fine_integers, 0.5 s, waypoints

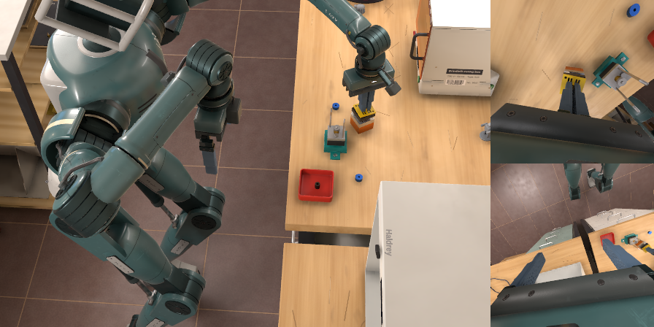R 320 -206 372, 0 0 -100, 0 100 0, 110. L 572 196 77, 0 1 -100, -86 -51 0, 3. Base. Camera 586 -1044 1448, -15 59 -79, 98 20 -4
31965,-20635,37241,-13,-31416,-47,11000,57226,19570,7724,-27279,15447,41,279,0,0,0

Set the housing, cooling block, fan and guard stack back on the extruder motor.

31953,-20654,37235,-12,-31420,-41,11000,57005,19624,7724,-27915,14342,-23,0,15,-7,-3
